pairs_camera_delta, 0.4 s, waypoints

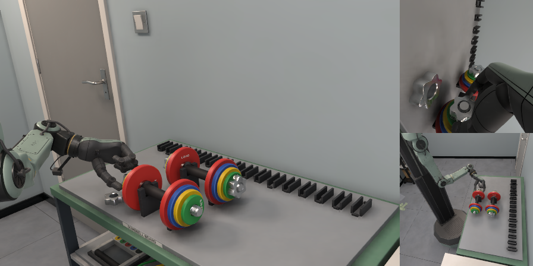R -197 131 1088, 67 62 -41, 68 -28 68, 36, tips 20 18 149, 19 94 150, 8 53 89, -14 49 80. Base. Camera 554, -8 -94 -33

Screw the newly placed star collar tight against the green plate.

position x=+0 y=+0 z=+0 grip=-9 thumb thumb_x=+0 thumb_y=+7 thumb_z=+0 index index_x=+0 index_y=-5 index_z=+0 middle middle_x=+0 middle_y=+0 middle_z=+0 ring ring_x=+0 ring_y=+0 ring_z=+0
